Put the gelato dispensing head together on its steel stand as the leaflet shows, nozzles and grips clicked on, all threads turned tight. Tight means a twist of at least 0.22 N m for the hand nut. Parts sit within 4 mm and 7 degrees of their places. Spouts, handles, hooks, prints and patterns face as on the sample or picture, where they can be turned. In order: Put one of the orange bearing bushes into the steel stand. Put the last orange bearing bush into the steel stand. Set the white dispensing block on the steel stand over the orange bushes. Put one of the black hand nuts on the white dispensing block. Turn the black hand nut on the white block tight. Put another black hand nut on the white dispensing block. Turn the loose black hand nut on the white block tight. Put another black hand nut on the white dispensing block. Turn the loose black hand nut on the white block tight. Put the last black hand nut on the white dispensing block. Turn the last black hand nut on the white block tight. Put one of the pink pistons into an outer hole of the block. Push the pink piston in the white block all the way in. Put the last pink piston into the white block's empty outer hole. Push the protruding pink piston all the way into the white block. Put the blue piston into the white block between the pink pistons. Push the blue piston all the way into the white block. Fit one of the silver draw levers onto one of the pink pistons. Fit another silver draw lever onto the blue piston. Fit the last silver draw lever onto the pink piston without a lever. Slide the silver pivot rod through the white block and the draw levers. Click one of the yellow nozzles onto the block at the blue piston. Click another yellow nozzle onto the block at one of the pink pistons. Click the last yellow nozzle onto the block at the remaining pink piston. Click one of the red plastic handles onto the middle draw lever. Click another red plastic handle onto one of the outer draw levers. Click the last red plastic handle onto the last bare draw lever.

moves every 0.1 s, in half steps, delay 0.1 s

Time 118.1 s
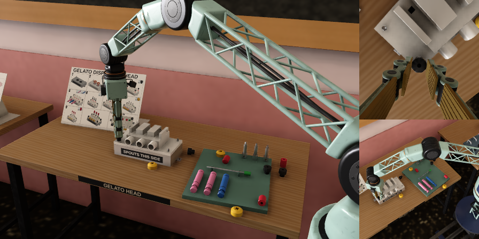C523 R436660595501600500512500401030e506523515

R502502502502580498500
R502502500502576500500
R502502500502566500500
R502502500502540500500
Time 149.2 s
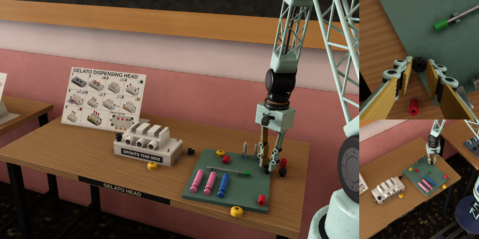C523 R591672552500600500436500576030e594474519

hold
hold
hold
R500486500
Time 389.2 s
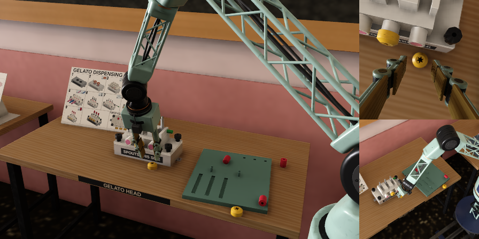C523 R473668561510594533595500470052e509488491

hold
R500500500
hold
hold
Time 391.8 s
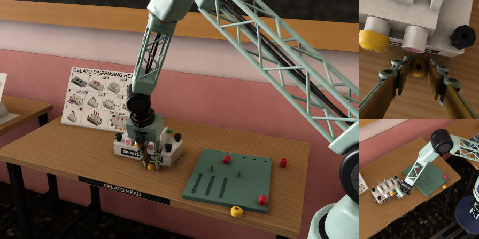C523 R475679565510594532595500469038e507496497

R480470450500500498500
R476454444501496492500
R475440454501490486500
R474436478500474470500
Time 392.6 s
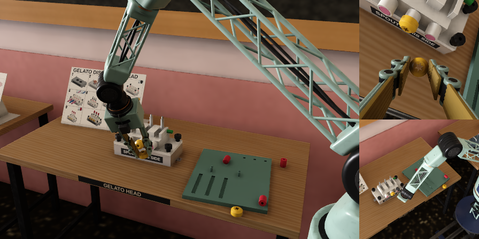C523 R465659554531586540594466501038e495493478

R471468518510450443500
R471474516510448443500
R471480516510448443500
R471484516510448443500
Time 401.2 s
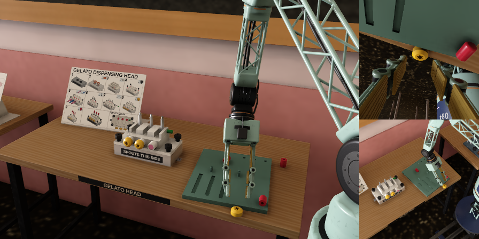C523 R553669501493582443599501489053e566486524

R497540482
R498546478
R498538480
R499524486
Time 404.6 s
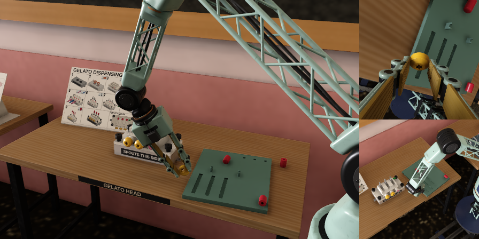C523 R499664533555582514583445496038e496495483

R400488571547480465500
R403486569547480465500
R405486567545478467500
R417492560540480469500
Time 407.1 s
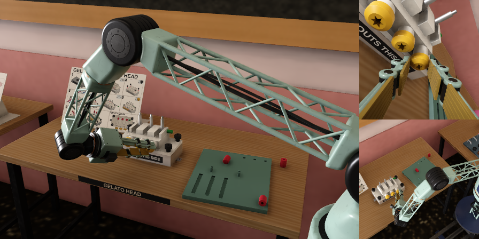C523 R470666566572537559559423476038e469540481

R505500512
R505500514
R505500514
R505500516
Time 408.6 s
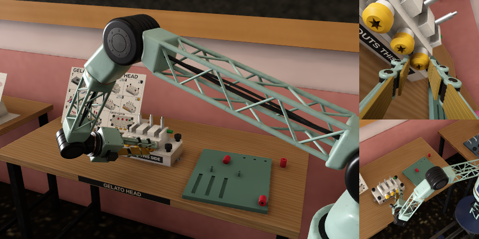C523 R470666567572537559559423476038e470540482

hold
hold
R494498496
R487494489
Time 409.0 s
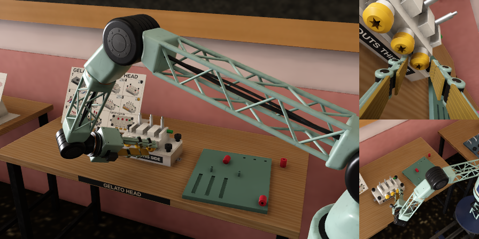C523 R470666567572537559559423476047e470540481

R472484476
R457472465
R457462463498502500500
R472454472
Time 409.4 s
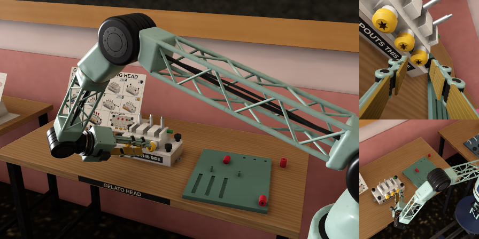C523 R462660560572537559559423477047e467538475

R501454486492504505500
R534458497481508511500
R566464507473512518500
R585468512466514524497
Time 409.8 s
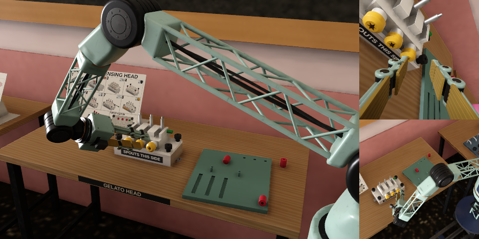C523 R468652559571548551564425483047e475522477

R595468513464516529500
R603470516463518535500
R611472516463520539500
R613476517467522540500
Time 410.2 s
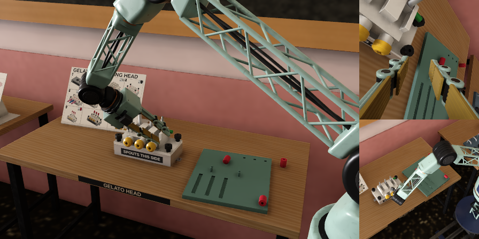C523 R489646562561574530578438493044e499495487

R611484516473522542500
R607492516479522541500
R609494516483522541497
R605502516487522539500
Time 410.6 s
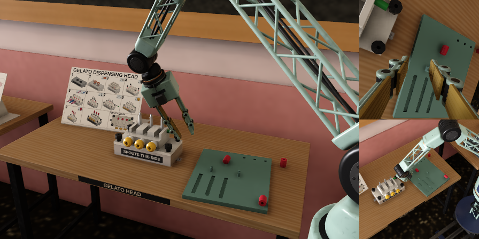C523 R512644565539592510592462488043e528477496

R605506516491522537500
R605512516495522534500
R607518514498524532500
R601528514502522528500
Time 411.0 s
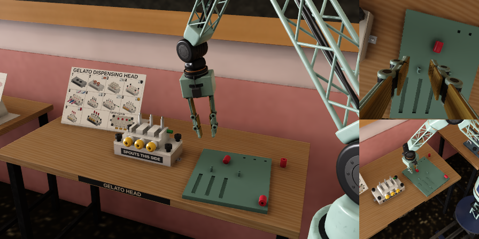C523 R535646568515599502595486473042e554468503

R593540515504520522500
R571552511505516514500
R544564507503510508500
R518558503
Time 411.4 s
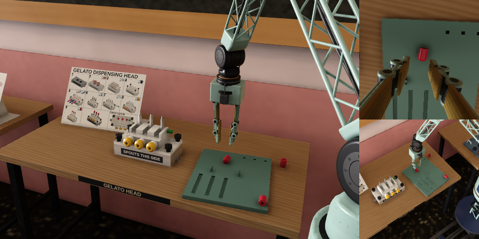C523 R551657571501600504592500462041e568471511

R504542500
R498522500502500498500
hold
hold
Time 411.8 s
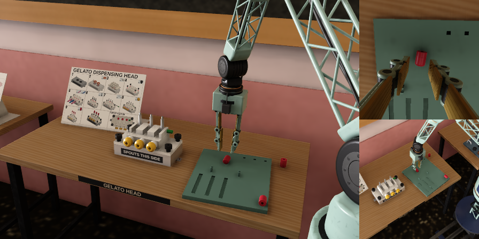C523 R551663571502600504592500461042e567475515

R500498500500500500500
R500500500
hold
R500506500
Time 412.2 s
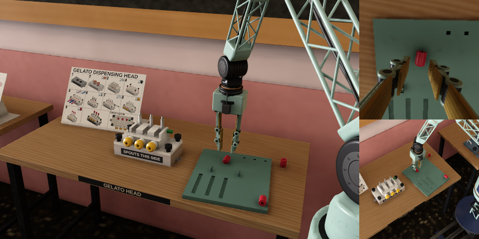C523 R551663571502600504592500461041e567474515

R502512500502502498500
R504526500
R504540500504502498500
R506548502
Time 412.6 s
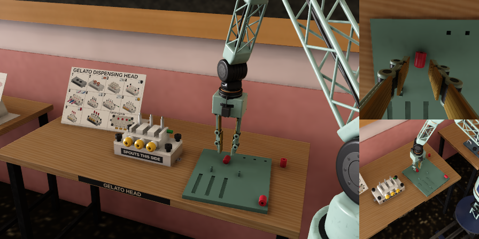C523 R552669571503600506592500460041e566478518

R504546502
R502534502
R500524500
R500510500
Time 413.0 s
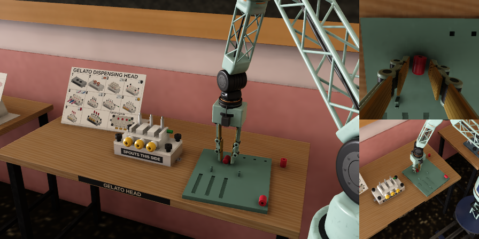C523 R552677571503600506592500460041e565484522

hold
R500500500
R500500500500500500475
hold
hold
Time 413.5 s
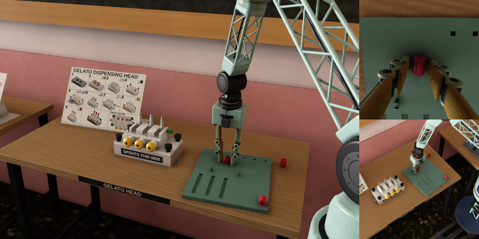C523 R553677572503600506592500460041e565484522

hold
hold
hold
hold
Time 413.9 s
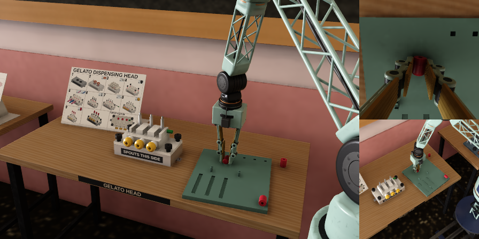C523 R553677572503600506592500460024e565484522

hold
R500500500500500500490
hold
hold
hold
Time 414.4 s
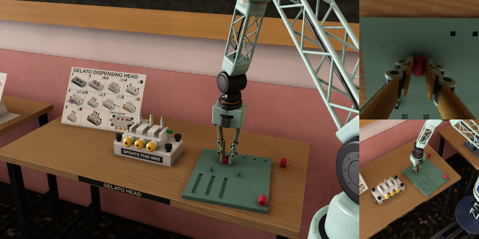C523 R553677572503600506592500460024e565484522

hold
R500488500
R498472500
R488454503498506504500
R473444510493514508500
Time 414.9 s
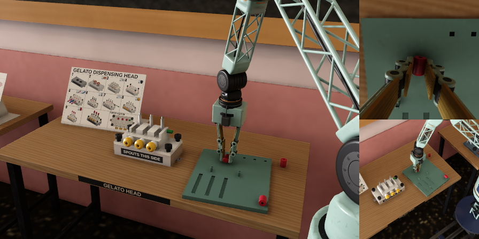C523 R552673572503600506591500459024e566480519

R457444517489524513500
R440448524485532519500
R432452525482536527500
R430452527479538535500
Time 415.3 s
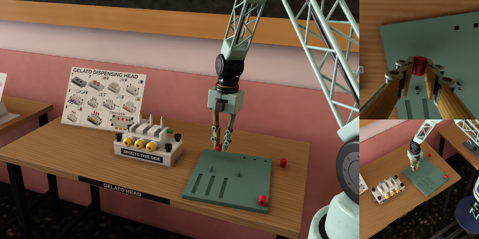C523 R542661575494600499581504442024e567477517

R428452529479538543500
R424454530476538548500
R422454530474540554500
R422454530473540560500
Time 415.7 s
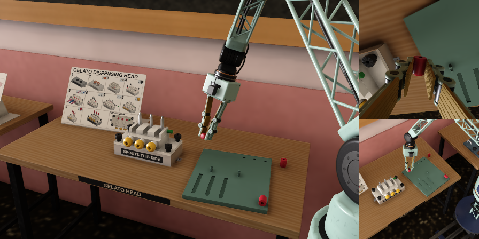C523 R526651581466593488559512420024e574479521

R421454532475538564500
R421458534477538566500
R421462534477538566500
R421462534479540569500
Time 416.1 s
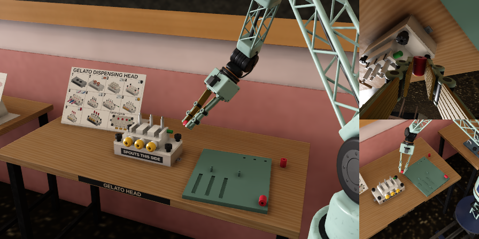C523 R509641587429569488529514405024e582488530

R421464534483542567500
R423468534487544563500
R423472534490542559500
R423476534494542554500
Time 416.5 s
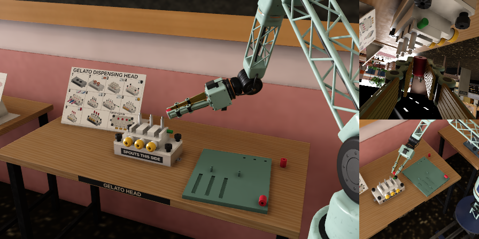C523 R492634594406532507495507400024e579502539

R423480534500544548500
R434492529505540538500
R456516521506530525500
R477532510503518514500
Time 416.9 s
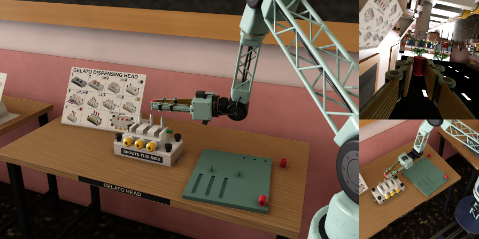C523 R477630600406504532468501405024e564515543

R490534503501508508500
R496526502
hold
R502502500
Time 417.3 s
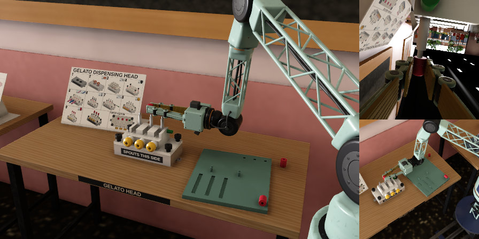C523 R475637602407499538462501407024e560522545

hold
hold
R500502500
R504506500
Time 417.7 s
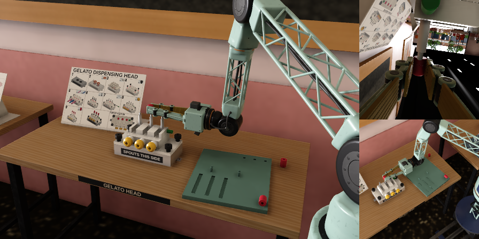C523 R475636602407499538462501407024e560522545

R506510502502500502500
R504510502
R502512502500500504500
R502512500
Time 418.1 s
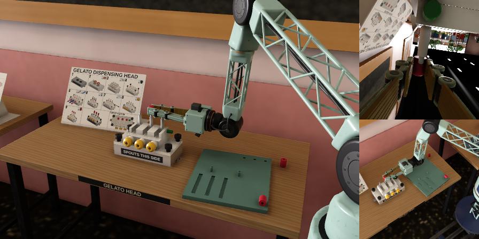C523 R476638602407498538462501407024e561525547

R502512500
R500510500
R500510500
R500510500
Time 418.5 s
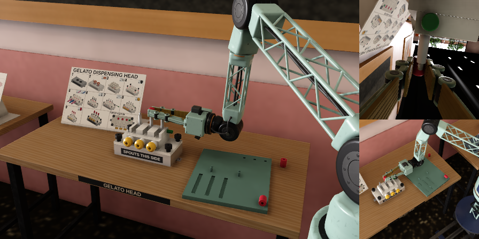C523 R476641602407497538462500407024e561528548

R500510500
R500512500
R500516500
R500520500
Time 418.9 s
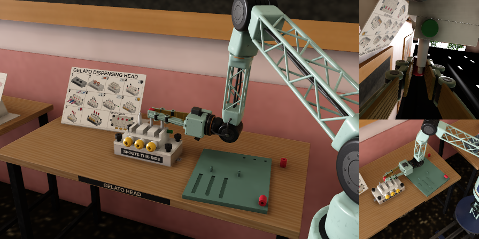C523 R476642602407496538462500407024e560529548

R500524500
hold
hold
R500528498
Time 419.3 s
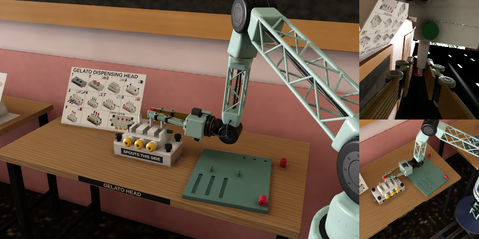C523 R476642602407495538462500407024e560531549

R500530498
hold
R502530498
hold
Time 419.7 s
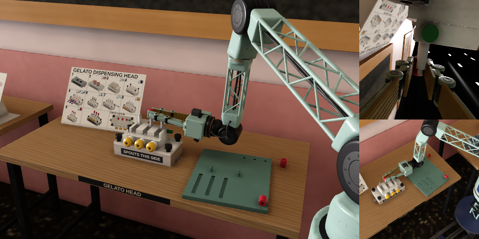C523 R476642602407494537462501407024e560532549

hold
R502522498
R502514498
R502506498
R502500498
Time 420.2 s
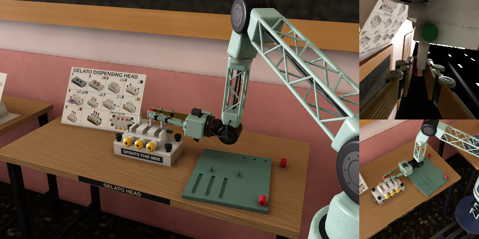C523 R475642602407495538462500407024e560530548

hold
hold
R502504500
R502508500
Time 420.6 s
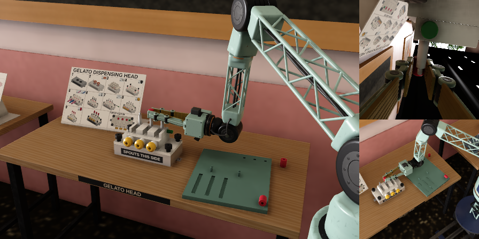C523 R476642602407497538462500407024e560529548

R502510498
hold
hold
R500500500500500500500
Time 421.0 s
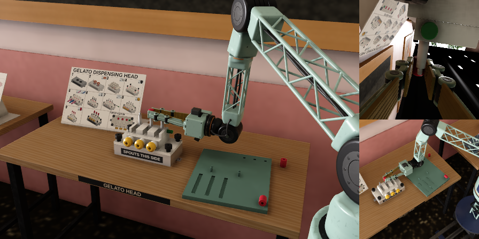C523 R476642602407496538462500407024e560529548

hold
hold
hold
R500500500500500500510
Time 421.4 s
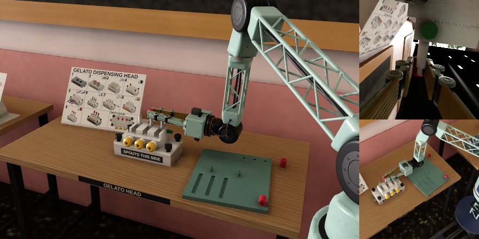C523 R476642602408496538462500407024e560529548

R500500500500500500509
hold
hold
hold
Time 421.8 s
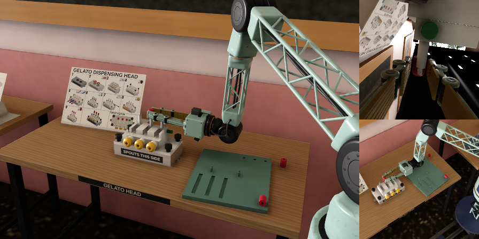C523 R476642602408496538462500407033e560529548

R510504495498500498500
R523504490498500496500
R546498477500496494500
R565494463503490492500
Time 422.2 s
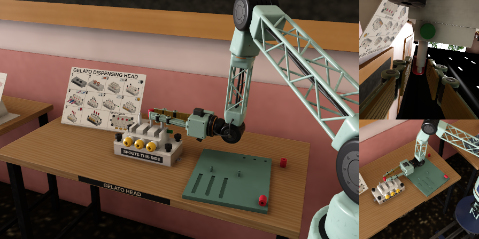C523 R481642599407499537463501407033e564527548

R582490444507478486500
R588492426512464477500
R592496421512454471500
R594498419512452469503
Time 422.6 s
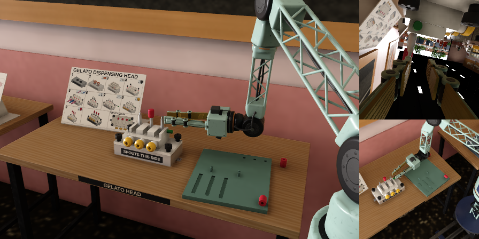C523 R499641585402510519482512402033e584516548

R594502419512452469500
R592504417512452469500
R592506419513452467500
R592508419513452467500
